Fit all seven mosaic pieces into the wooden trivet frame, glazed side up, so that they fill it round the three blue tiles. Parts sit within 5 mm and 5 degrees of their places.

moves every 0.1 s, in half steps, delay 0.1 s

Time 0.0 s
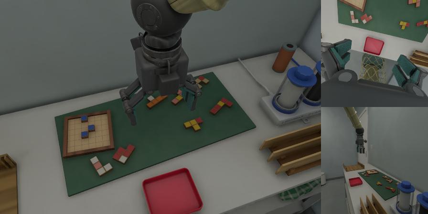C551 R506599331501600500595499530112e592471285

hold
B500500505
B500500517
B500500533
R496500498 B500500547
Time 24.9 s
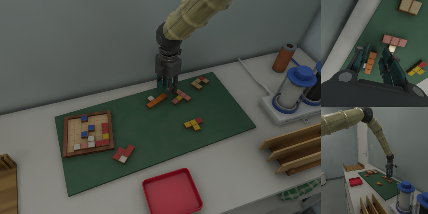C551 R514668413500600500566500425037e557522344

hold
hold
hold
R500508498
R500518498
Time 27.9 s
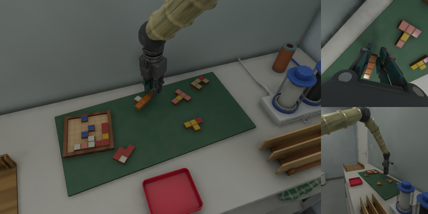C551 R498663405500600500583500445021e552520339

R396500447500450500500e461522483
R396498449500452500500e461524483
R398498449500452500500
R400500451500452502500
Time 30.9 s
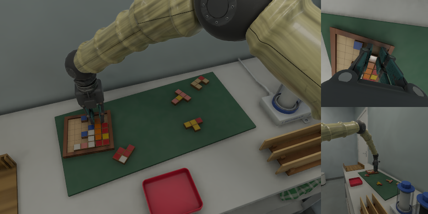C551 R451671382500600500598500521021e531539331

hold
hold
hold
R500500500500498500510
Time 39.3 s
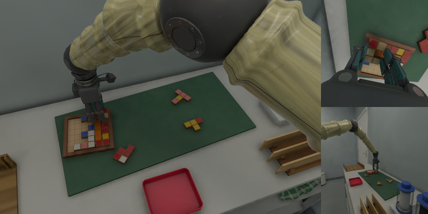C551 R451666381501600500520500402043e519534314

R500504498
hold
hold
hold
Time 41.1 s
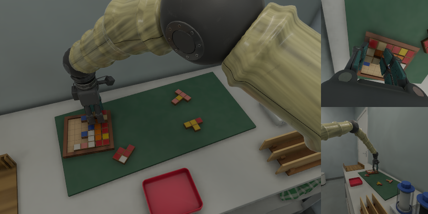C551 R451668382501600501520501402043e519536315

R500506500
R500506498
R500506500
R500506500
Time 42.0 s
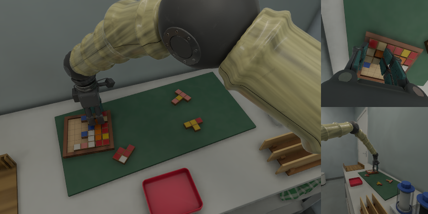C551 R451670382501600501520501402043e518538315

hold
hold
R500500498500500498511
hold
R500500500500500500500
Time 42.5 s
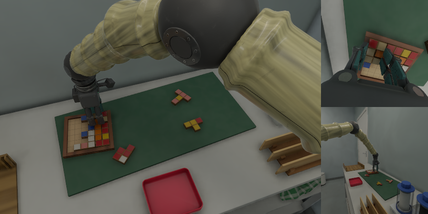C551 R451670382501600501520501402054e518538315

hold
hold
hold
hold
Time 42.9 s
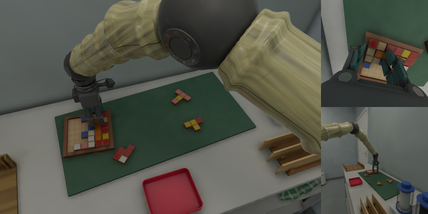C551 R451670382501600501520501402054e518538315

hold
R500490498
R502482498
R504476500
R510474505500498500504
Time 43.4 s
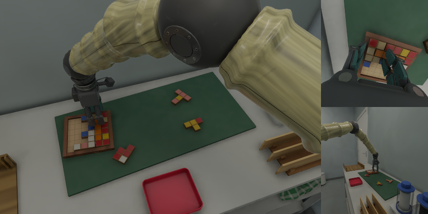C551 R451668382501600501520501402054e519535314

R525478510500494500500
R545488518500490500513
R566494528500486500500
R583498533498484500509
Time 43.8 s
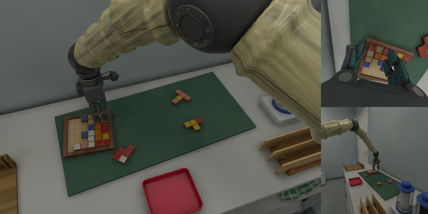C551 R458664385501600501526501403068e524529318

R595500538498482500500
R597500541500480500504
R597498541500478498500
R599500539500480498500e562474546
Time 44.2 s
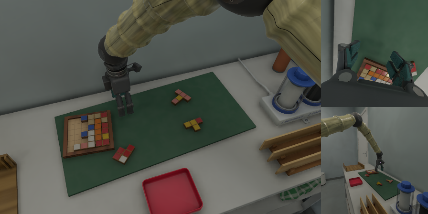C551 R479664393500600501540500408083e536522327

R599500541500480498500e568476548
R599500539500480500500
R597498541500480500500
R597498541500480498500
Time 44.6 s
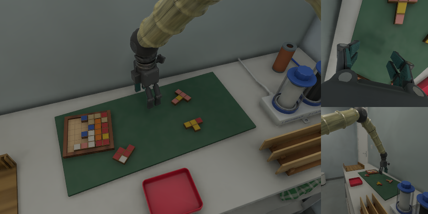C551 R498664401500600501552500415083e548518335

R597500539500480498500
R595500536500480500500
R585500536500482500500
R572506530500486498500
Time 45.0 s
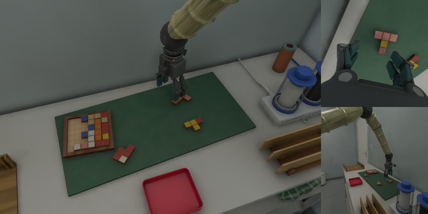C551 R522664410500600501566500425083e567515345

R550516521500490498500
R531522513500494498500
R516518505e513512513
R506512503500498500500e509508509
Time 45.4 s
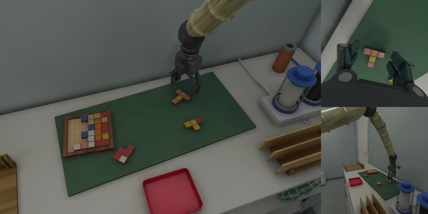C551 R532668415501600500571499430083e572517349

R500504500e502504502
Re498500500
hold
hold
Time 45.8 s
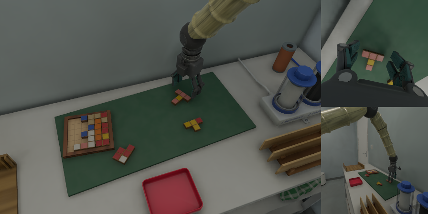C551 R533669415501600500572500430083e572518350

hold
R500508498
R498516498
R498520498
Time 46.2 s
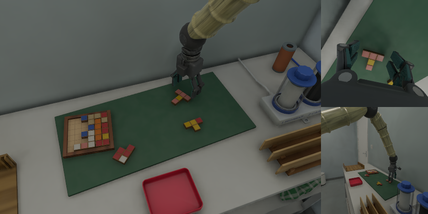C551 R533670415501600500572500430083e572519350

R500520500
R500512500
R500504498
hold
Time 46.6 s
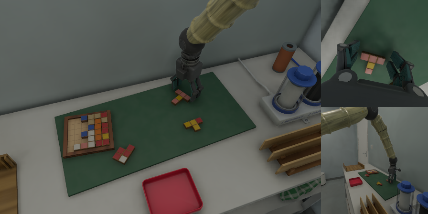C551 R532674415501600500572500430083e571521351

R500500498500502500481
hold
hold
hold
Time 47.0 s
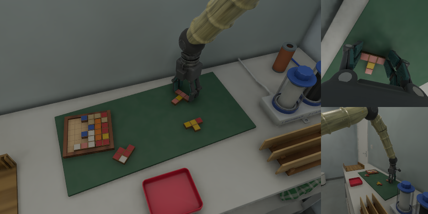C551 R532674415501600500571500430066e571521351

hold
R500500500500500500496
hold
hold
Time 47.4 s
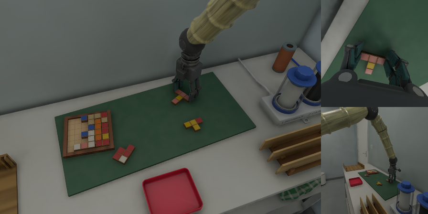C551 R532674415501600500571500430066e571521351

R500488500
R498476498500498500500
R494464495500496500500
R491460493500494500500
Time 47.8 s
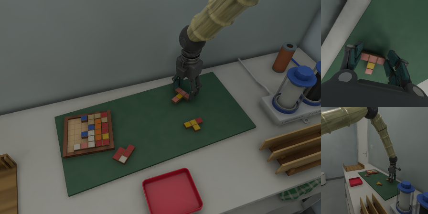C551 R532669414501600500572500431066e572518350

R473464486500482500500
R454474474500468500500
R433488462500454498500e487496491
R416496452500442500500e481504492
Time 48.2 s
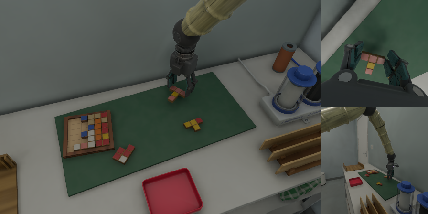C551 R525664410501600500583500445066e571514347

R406500448500436500500e473508490
R403498443500432500500
R401498443500430500500
R401498443500432502500
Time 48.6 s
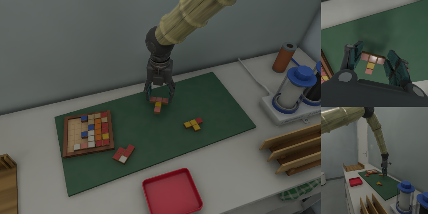C551 R501664397501600501600499499066e563517344

R401500443500432502500
R403500443500432500500
R403500443500430500500e468530497
R401498443500430502500e470532499
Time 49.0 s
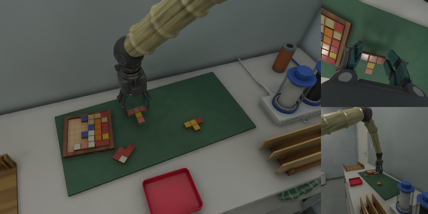C551 R479664385501600501587499550066e555522342

R402500445500432502500e466536497
R402498445500432500500
R403500443500432500500
R402500445500432502500
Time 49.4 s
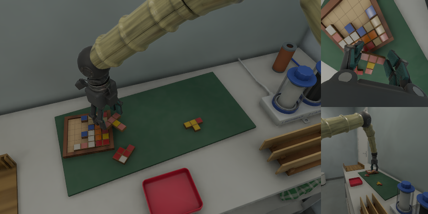C551 R457664373501600500549499587066e546530341

R403500443500432502500
R406500446500432502500e455550486
R414502450500438500500e457550484
R425504459500448500500e460546480
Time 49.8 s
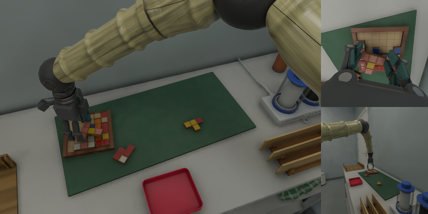C551 R437664361501600500500500600066e535541337

R448510471500464502500e471536485
R468516481500478502500e481528490
R487514493500490502500e488518497
R496512496e498510502
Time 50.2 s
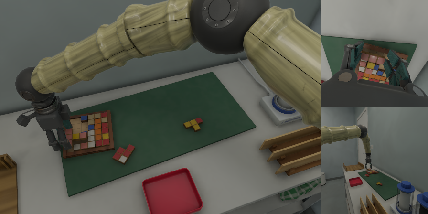C551 R428667356500600500481500598066e530548334

hold
R500500500502500500500
hold
hold
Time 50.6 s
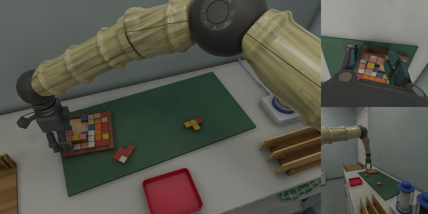C551 R428667356500600500480500598066e530548335

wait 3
R500502498
R500506500498500500500
R500508500
R500508500
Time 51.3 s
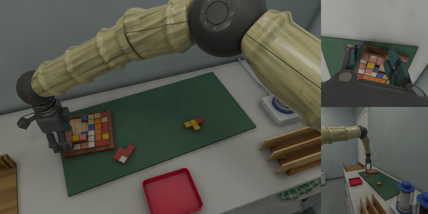C551 R428668356500600500480500598066e530550335

R500508498
R500508498
R500510500
R500508500
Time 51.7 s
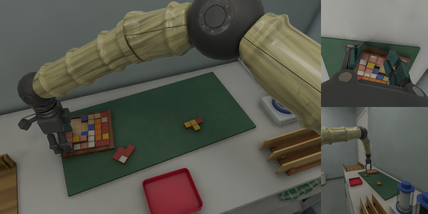C551 R428670356500600499481500598066e530551335

R500506498
R500506498
R500498500
hold
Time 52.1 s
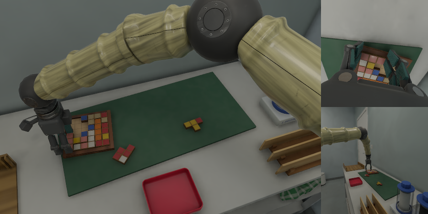C551 R428672356500600499480501598066e529551335

hold
hold
hold
hold
R500492498
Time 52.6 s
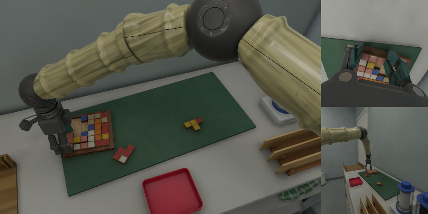C551 R428671356500600499481501598066e529551335

R500486498
R500486500
R500492500
hold
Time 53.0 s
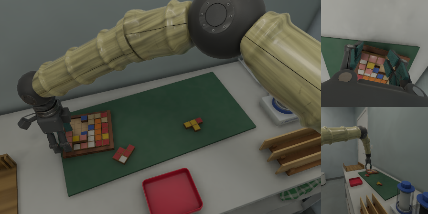C551 R428669356500600500480500598066e530550335

hold
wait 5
R498500498
R498504498
R500508500
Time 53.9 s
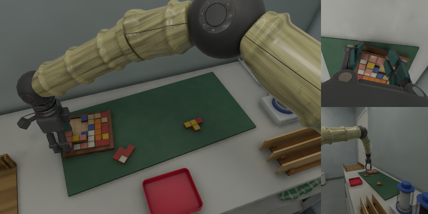C551 R428669356500600499481501598066e530549335

R500510500
R500508500
R500506500
R500506498
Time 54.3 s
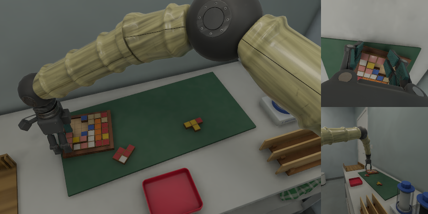C551 R428671356500600499481501598066e529551334

R500506498
R500500500
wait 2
R500500498
hold
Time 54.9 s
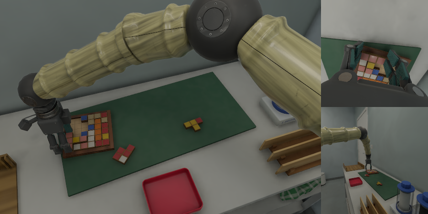C551 R428671356500600499481501598066e529551334

hold
R500494498
R500488498
R500486500
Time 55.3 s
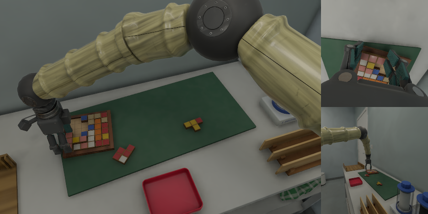C551 R428669356500600500480500598066e529550334

R502492500
R500496500
hold
hold
hold
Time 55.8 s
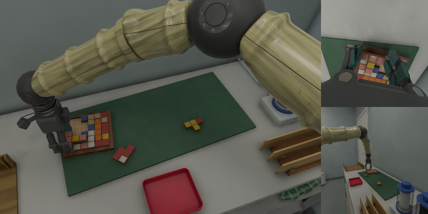C551 R428668356500600499481500598066e530549334

hold
R500500500498500500500
R500500500498500498500
R500502500
R500504500
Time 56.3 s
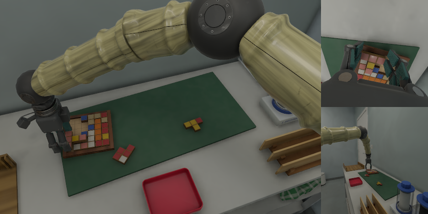C551 R428669356501600499481502598066e529550334

R502506500
R502508500
R500510500
R498508500
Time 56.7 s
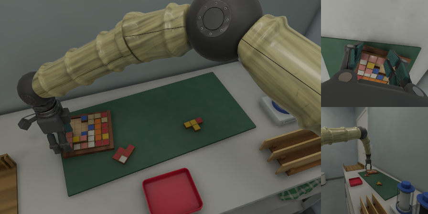C551 R428670356501600499481502598066e529551334

R500506498
R500500500
R500498500
hold
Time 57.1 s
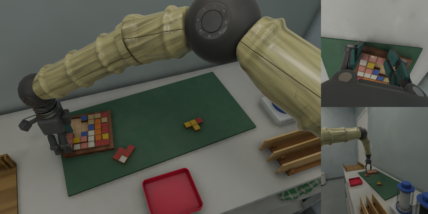C551 R428671356501600499481502598066e529552334

hold
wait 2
R500500500500500500511
hold
hold
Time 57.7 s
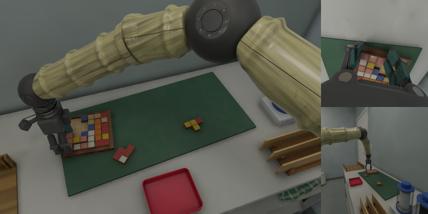C551 R428671356501600499481502598074e529551334

hold
hold
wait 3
R500492500
R500482500
